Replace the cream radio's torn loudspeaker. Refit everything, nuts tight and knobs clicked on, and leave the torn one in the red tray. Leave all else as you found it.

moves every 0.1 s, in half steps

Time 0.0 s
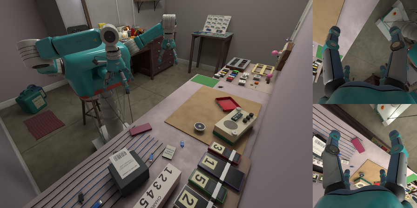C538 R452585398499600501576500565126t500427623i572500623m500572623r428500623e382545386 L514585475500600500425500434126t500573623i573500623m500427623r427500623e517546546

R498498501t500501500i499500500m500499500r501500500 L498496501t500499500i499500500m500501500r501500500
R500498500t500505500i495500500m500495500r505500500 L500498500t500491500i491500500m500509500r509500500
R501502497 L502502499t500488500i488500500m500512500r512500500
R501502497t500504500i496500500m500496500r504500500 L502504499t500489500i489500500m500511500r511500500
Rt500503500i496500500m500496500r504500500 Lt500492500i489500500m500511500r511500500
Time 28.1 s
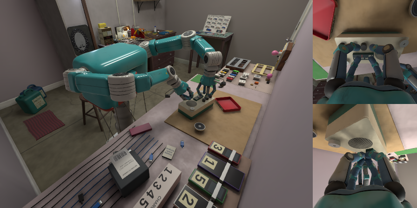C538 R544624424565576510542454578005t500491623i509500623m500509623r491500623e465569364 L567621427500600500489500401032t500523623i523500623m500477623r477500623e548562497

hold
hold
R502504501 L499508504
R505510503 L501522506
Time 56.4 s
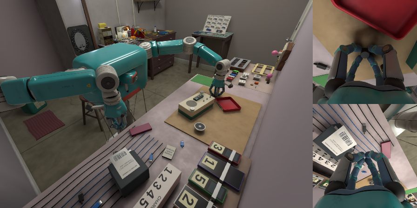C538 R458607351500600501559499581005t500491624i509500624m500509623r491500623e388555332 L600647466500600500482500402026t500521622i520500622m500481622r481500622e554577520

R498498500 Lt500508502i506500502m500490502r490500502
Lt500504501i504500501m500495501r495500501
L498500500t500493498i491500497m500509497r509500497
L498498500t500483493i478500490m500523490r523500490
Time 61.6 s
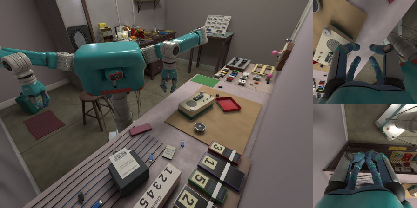C538 R354607391500600500599500514005t500491624i509500624m500509623r491500623e291555427 L511607419500600500416500445033t500523623i524500623m500477623r476500623e557554474

R503498499 B493474436
B495472448
L500498500 B497471464
R503498499
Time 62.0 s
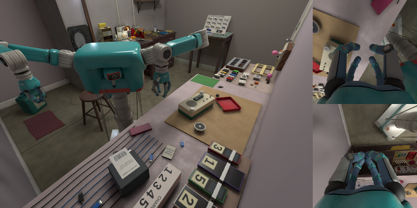C538 R343607401500600500600500502005t500491624i509500624m500509623r491500623e285555445 L502607409500600500410500456033t500523623i524500623m500477623r476500623e554554459

L502498505500498500500 B494469502
B481468528
R504494506 L505496509 B468470529
R500494509 B462473526
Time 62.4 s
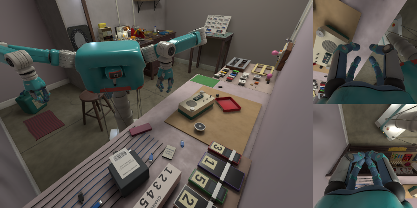C538 R351607401500600500599500512005t500491624i509500624m500509623r491500623e289555439 L509607426500600500416500446033t500523623i524500623m500477623r476500623e555554481

B463476526
R502500497 B469478520
B481479506
B498480490
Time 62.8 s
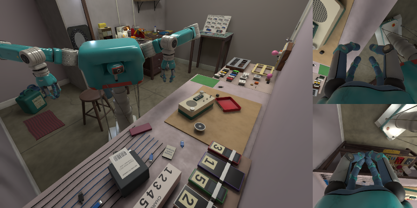C538 R359607409500600500598500522005t500491624i509500624m500509623r491500623e293555439 L513606450500600500422500438033t500523623i524500623m500477623r476500623e554554509

B516479484
L495500490 B533482506
L505500496 B544484524
B549485525
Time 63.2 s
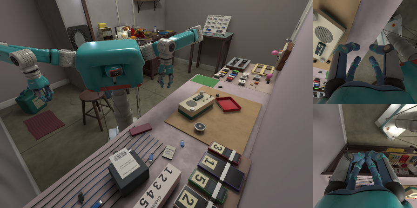C538 R353607400500600500599500515005t500491624i509500624m500509623r491500623e290555435 L510607430500600500418500443033t500523623i524500623m500477623r476500623e555554487

L499496502 B547486525
B537487525
R501494505500498500500 B522487525
hold
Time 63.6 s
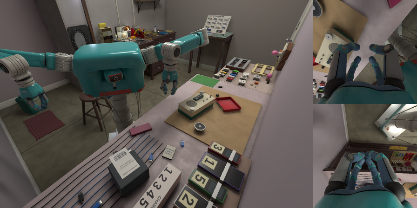C538 R357608384500600501599500517005t500491624i509500624m500509623r491500623e294555419 L514607416500600501418500442033t500523623i524500623m500477623r476500623e558554474

hold
R499498504 L499498502
hold
hold
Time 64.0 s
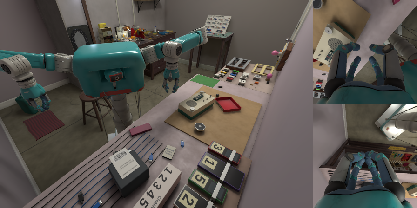C538 R360607382500600500598500520005t500491624i509500624m500509623r491500623e296555415 L515607420500600500420500440033t500523623i524500623m500477623r476500623e558554478

hold
hold
hold
B500500500
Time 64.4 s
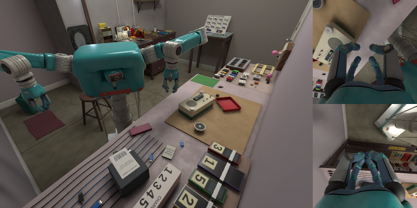C538 R360607382500600500598500520005t500491624i509500624m500509623r491500623e296555415 L515607420500600500420500440033t500523623i524500623m500477623r476500623e558554478

B503500497
B510500490
B514500487
B510500494
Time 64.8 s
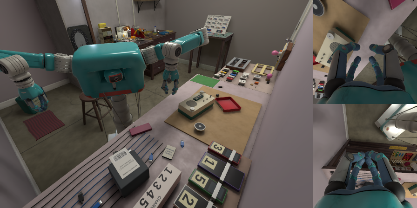C538 R358607381500600500598500518005t500491624i509500624m500509623r491500623e294555415 L514607414500600500419500442033t500523623i524500623m500477623r476500623e558554472

B508499496
B512499490
B513499489
hold
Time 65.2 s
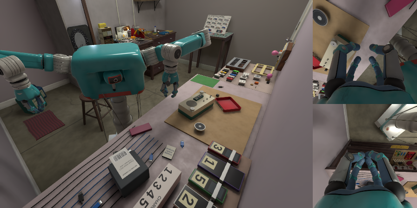C538 R356607378500600500599500515005t500491624i509500624m500509623r491500623e293555414 L513607407500600500417500444033t500523623i524500623m500477623r476500623e559554464

hold
hold
hold
hold
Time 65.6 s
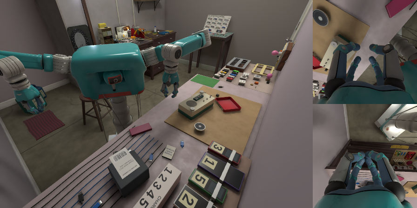C538 R357607378500600500599500516005t500491624i509500624m500509623r491500623e294555413 L514607408500600500417500444033t500523623i524500623m500477623r476500623e559554464

hold
hold
hold
hold
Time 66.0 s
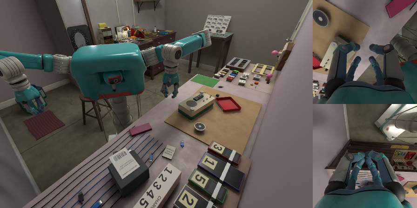C538 R357607377500600500599500516005t500491624i509500624m500509623r491500623e294555413 L514607407500600500417500444033t500523623i524500623m500477623r476500623e559554464

B500500500 E504500
E523500
E554500
E584500
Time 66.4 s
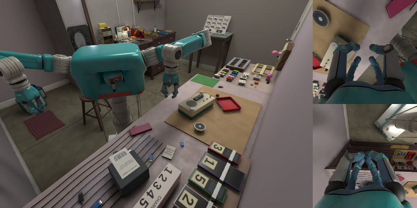C538 R357607377500600500599500516005t500491624i509500624m500509623r491500623e294555413 L514607407500600500417500444033t500523623i524500623m500477623r476500623e559554464

E601500
E597500
E573500
hold
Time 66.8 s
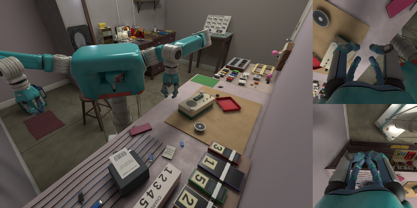C538 R357607377500600500599500516005t500491624i509500624m500509623r491500623e294555413 L514607407500600500417500444033t500523623i524500623m500477623r476500623e559554464

hold
hold
hold
hold
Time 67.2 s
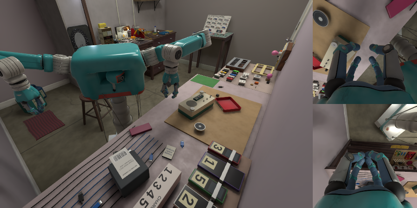C538 R357607377500600500599500516005t500491624i509500624m500509623r491500623e294555413 L514607407500600500417500444033t500523623i524500623m500477623r476500623e559554464

hold
hold
L512500510500508500500
L525504523500520500500
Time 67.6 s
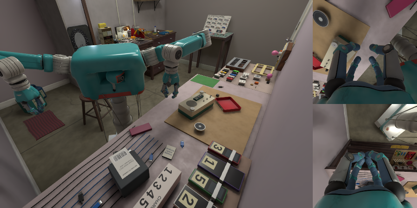C538 R357607377500600500599500516005t500491624i509500624m500509623r491500623e294555413 L515607408500600500416500446033t500523623i524500623m500477623r476500623e559554465

L548510540500536500500
L566516553500550500500
L577518561500558500500
L580518567500562500500
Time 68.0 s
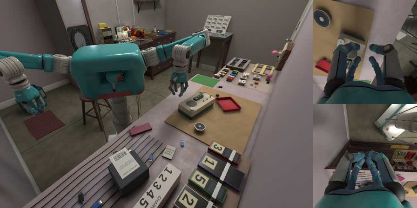C538 R357607377500600500599500516005t500491624i509500624m500509623r491500623e294555413 L528610418500600500403500476033t500523623i524500623m500477623r476500623e562558482

L580518567499564498500
L582520566499564498500
L582520566500564500500
L582520566500564500500e479514585
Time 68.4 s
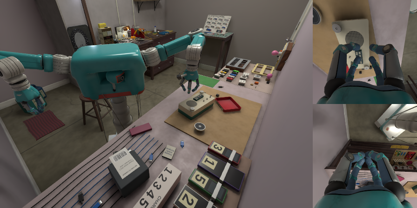C538 R357607377500600500599500516005t500491624i509500624m500509623r491500623e294555413 L545615433500600500403500523033t500523623i524500623m500477623r476500623e560560504

L583518565499564498500e476516576
L581518564499564498500e475514565
L576518560502560499500e478512552
L568516553502554499500
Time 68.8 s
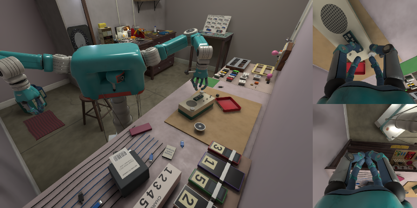C538 R357607377500600500599500516005t500491624i509500624m500509623r491500623e294555413 L563620446500600500423500564033t500523623i524500623m500477623r476500623e555563518

L547512539502538499500
L527504522499522498500
L512500510499510498500
hold
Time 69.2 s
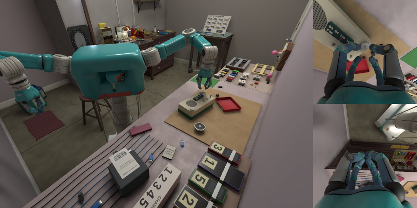C538 R357607377500600500599500516005t500491624i509500624m500509623r491500623e294555413 L570622452500600500437500577033t500523623i524500623m500477623r476500623e553564522

hold
hold
hold
L498504501500516500500
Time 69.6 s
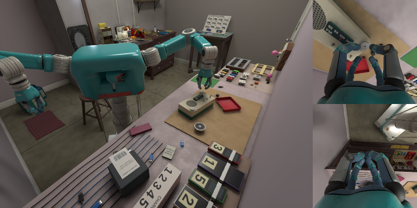C538 R357607377500600500599500516005t500491624i509500624m500509623r491500623e294555413 L570622452500600500437500577033t500523623i524500623m500477623r476500623e553564522

L498510501500534500500
L496520502500546500500
L496528502500548500500
L498532501500532500500
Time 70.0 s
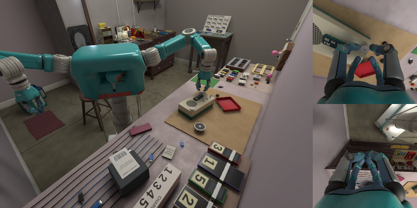C538 R357607377500600500599500516005t500491624i509500624m500509623r491500623e294555413 L569626452500600500463500593033t500523623i524500623m500477623r476500623e553564522

L500530500500512500500e504506495
L498520501
L498510501
L501504502
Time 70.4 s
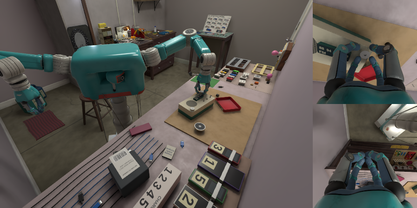C538 R357607377500600500599500516005t500491624i509500624m500509623r491500623e294555413 L569631452500600500468500595033t500523623i524500623m500477623r476500623e553564522

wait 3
L500500500
L500502500i499500500
hold
L499502503
hold
L501502502i500500501
Lt500496500i497500501m500503501r504500500
L501496502t500495500i491500500m500509500r505500500
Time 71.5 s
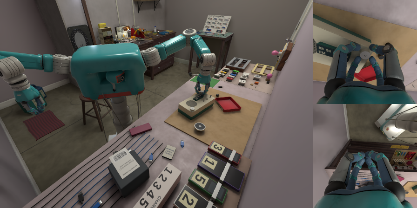C538 R357607377500600500599500516005t500491624i509500624m500509623r491500623e294555413 L569632452500600500467500595031t500522623i523500623m500477623r477500623e553564521

L501490502t500495500i495500500m500505500r505500500
L501490502t500495500i494500500m500506500r506500500
L498492501t500495500i496500500m500501500r505500500
Lt500498499i496500498m500505498r504500498
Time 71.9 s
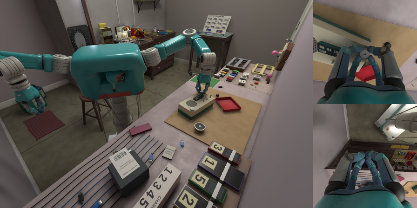C538 R357607377500600500599500516005t500491624i509500624m500509623r491500623e294555413 L569630452500600500467500595021t500516623i516500624m500482624r482500624e553564522

L500498500t500489494i483500490m500520489r518500490
L500502500500494500500t500481487i472500479m500531478r530500479
L498504501500482500500t500477484i468500475m500535473r534500474
L498504501500450500500t500483490i475500484m500527483r526500483
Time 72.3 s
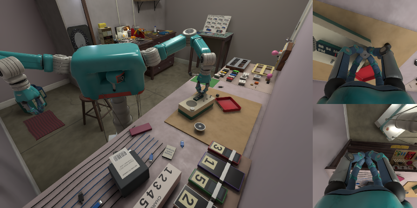C538 R357607377500600500599500516005t500491624i509500624m500509623r491500623e294555413 L569631452500600500462500592016t500514622i514500621m500484622r484500622e553564521

L500504500500424500500t500483490i475500484m500527482r527500483e501498497
L500504500501438502500t500481488i472500481m500531479r530500480
L501504502501470502500t500479485i469500477m500533475r532500476
L499504503500490500500t500478484i468500475m500535473r534500474
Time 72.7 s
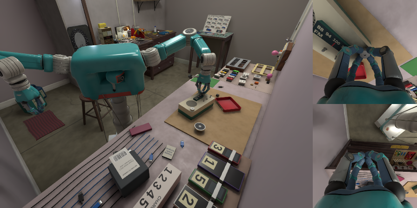C538 R357607377500600500599500516005t500491624i509500624m500509623r491500623e294555413 L569631452500600500429500570016t500514622i514500621m500484622r484500622e553563521

hold
Lt500478485
hold
L501504502501492502500t500480487i470500478m500533476r532500477
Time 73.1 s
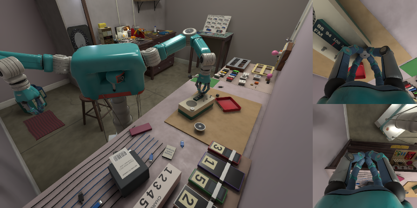C538 R357607377500600500599500516005t500491624i509500624m500509623r491500623e294555413 L569631452500600500428500570016t500514621i514500621m500484622r484500622e553563521

L501504502501454502500t500482489i473500482m500530480r529500481
L499504503501412502500t500484490i475500484m500528482r526500483e500498500
L499504503501392502500t500485491i477500485m500526483r525500484
L499504503501388502500t500486492i478500487m500525485r523500486
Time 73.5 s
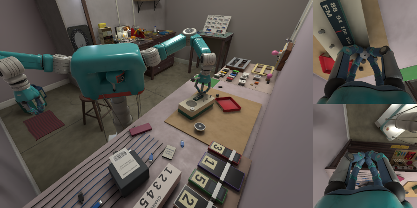C538 R357607377500600500599500516005t500491624i509500624m500509623r491500623e294555413 L569631452500600500403500524016t500514621i514500622m500484622r484500622e553563521

L499504503501386502500m500524486r522500487e500498500
L500504504501386502500t500487493i479500488m500523486
L498504505501386502500i480500488m500523487r521500488
L497504504501386502500m500522487e500498500
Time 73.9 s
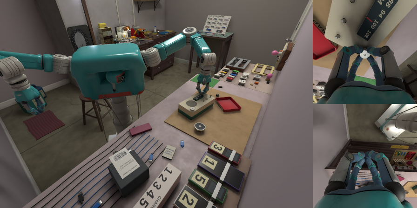C538 R357607377500600500599500516005t500491624i509500624m500509623r491500623e294555413 L569631452500600500417500444017t500515622i515500622m500484622r484500622e553561521

L497504504501388502500
L497504504501388502500t500487493
L497504504501386502500i480500489m500521488r520500489e499496498
L497504504501386502500
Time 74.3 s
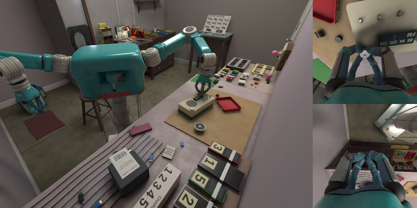C538 R357607377500600500599500516005t500491624i509500624m500509623r491500623e294555413 L570631452500600500486500401017t500515622i515500622m500484622r484500622e553561520

L496504505501386502500
L495504503501386502500e500500500
L495504503501386502500
L496504502501388502500
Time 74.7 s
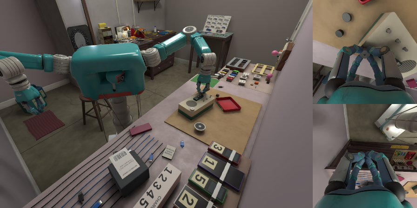C538 R357607377500600500599500516005t500491624i509500624m500509623r491500623e294555413 L570631452500600500564500423017t500515622i515500622m500484622r484500622e553560520

L496504502501388502500
L496504502501386502500e501496497
L496504502501386502500
L496504502501388502500
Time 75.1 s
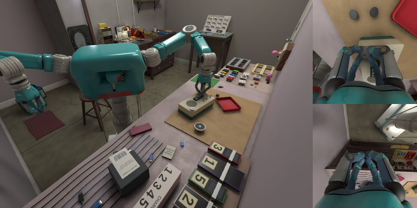C538 R357607377500600500599500516005t500491624i509500624m500509623r491500623e294555413 L570631452500600500600500496017t500515622i515500622m500484622r484500622e552559520

L496504502501388502500e499498498
L496504502501386502500
L496504502501386502500
L498504501500388500500e501496497
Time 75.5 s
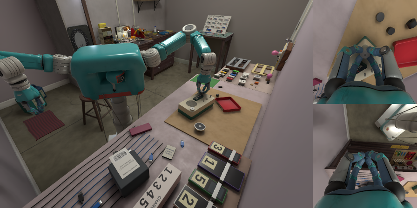C538 R357607378500600500599500516005t500491624i509500624m500509623r491500623e294555413 L569631452500600500571500571017t500515622i514500622m500484622r484500622e552557519

L498504501500388500500
L498504501501394502500
L498504501501432502500
hold
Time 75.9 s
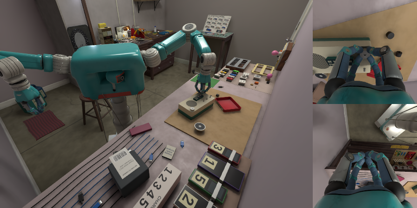C538 R357607377500600500599500516005t500491624i509500624m500509623r491500623e294555413 L569631452500600500509500600017t500515622i514500622m500484622r484500622e552556519

hold
L498504501500498500500
hold
hold
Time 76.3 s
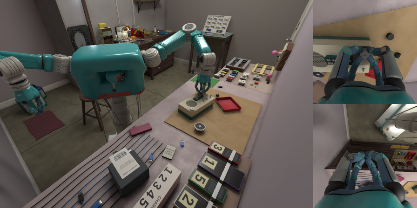C538 R357607378500600500599500516005t500491624i509500624m500509623r491500623e294555413 L569631452501600500507500600017t500515622i514500622m500484622r484500622e552556519

L498504501501506502500t500490495i485501492m500516492r516501492
L498504501501520502500t500497499i495500498m500506498r506500498
L498504501500558500500t500501500i501500500m500499500r499500500e502508504
L498502501500598500500t500502500i502500500m500498500r498500500
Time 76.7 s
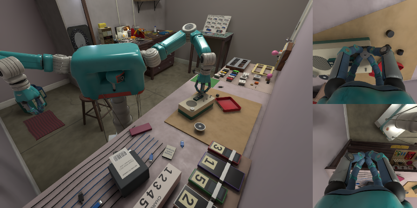C538 R357607377500600500599500516005t500491624i509500624m500509623r491500623e294555413 L569631452500600500526500597019t500516622i515500622m500483623r482500623e552557519

L500500500500618500500t500503500i503500500m500497500r497500500
L500498500500622500500e502508504
L498494501500622500500i502500500
L501494502500622500500
